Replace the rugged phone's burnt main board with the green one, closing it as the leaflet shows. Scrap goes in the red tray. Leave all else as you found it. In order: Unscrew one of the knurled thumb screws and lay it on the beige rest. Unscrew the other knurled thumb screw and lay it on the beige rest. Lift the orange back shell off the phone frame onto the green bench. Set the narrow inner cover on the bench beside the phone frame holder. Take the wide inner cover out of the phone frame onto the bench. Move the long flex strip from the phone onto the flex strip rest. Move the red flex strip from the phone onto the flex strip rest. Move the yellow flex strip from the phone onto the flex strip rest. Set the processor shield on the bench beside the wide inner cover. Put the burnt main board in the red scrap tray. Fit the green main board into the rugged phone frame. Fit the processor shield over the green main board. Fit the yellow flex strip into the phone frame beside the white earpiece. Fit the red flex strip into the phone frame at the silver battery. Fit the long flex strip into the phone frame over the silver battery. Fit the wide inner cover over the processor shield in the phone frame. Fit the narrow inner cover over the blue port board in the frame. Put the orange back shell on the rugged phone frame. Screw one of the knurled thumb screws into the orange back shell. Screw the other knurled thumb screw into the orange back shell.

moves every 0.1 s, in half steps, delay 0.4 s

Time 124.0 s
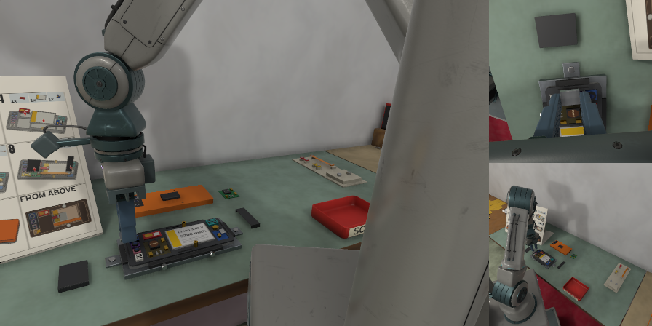C520 R452570348500600500455500589023e511450349

R460536478
R483532490
R496528498
R502518501
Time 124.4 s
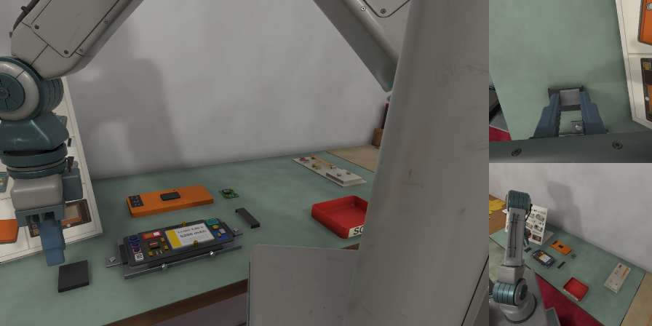C520 R432574337500600500455501589023e497460346

R500512500
R500508500
hold
R502506501
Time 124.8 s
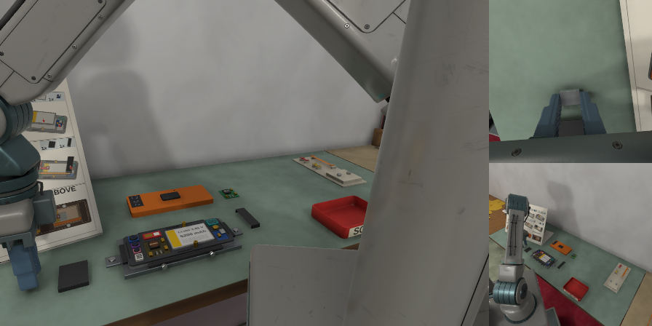C520 R428580335500600500455500589023e493464345

hold
hold
R500502500
hold
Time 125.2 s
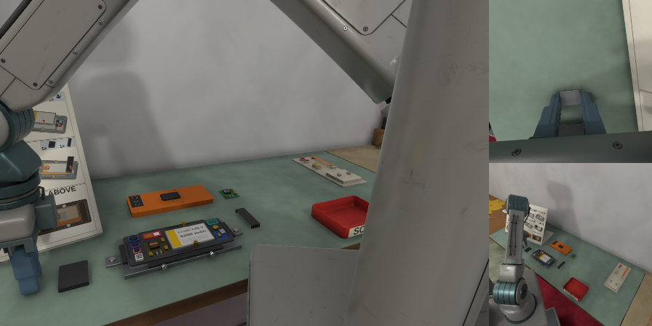C520 R428580335500600500455500589023e492464345

hold
hold
R500502500500500500510
R500502500500500500509
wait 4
